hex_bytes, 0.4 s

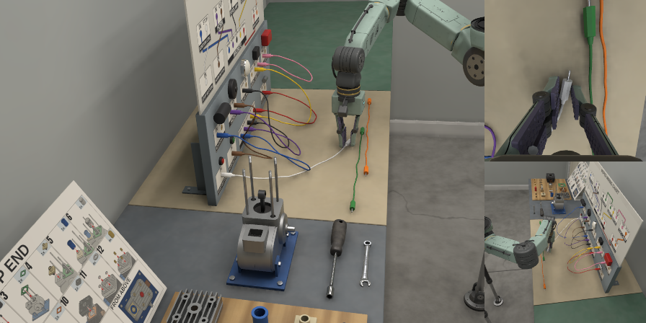R 244 793 1400, 1 100 0, 93 -1 -37, 16. Base. Camera 812, -4 52 86, 100 8 0

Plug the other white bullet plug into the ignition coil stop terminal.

7798017FE800800800DD6800800800
